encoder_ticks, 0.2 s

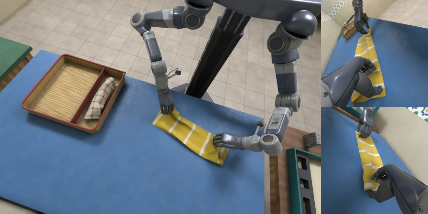R joints 87 62 -114 114 60 -37 -8, 410 -189 28, 11 9 -99, 75 65 14, 30, tips 15 24 125, 21 69 126, 4 70 125, -12 70 122, -28 72 109. L joints 42 51 -68 72 82 -84 -75, 493 151 18, 0 0 -100, 6 100 0, 50, tips 15 -15 125, 22 -80 125, 4 -80 125, -12 -80 122, -28 -82 109. Torso joints 541. Base. Camera 814 -169 817, -45 -7 -89, -32 94 9
3035,2756,748,3343,2732,1631,1955,30,15,24,125,21,69,126,4,70,125,-12,70,122,-28,72,109,2530,2628,1277,2864,2980,1091,1199,50,15,-15,125,22,-80,125,4,-80,125,-12,-80,122,-28,-82,109,541,0,0,2048

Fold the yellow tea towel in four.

3020,2772,759,3343,2752,1619,1952,47,15,13,125,21,80,126,4,81,126,-12,81,122,-28,83,109,2531,2630,1278,2868,2980,1088,1204,51,15,-14,125,21,-81,125,5,-80,126,-12,-80,122,-27,-82,109,541,0,0,2048
